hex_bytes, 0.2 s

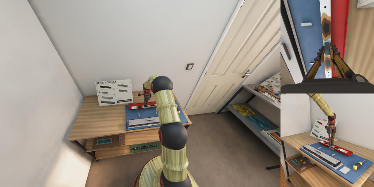R 69 823 709, 0 100 -1, -14 1 99, 17. Camera 901, 0 67 74, 100 0 0

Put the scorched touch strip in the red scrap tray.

81494E7F28078037FFFFF
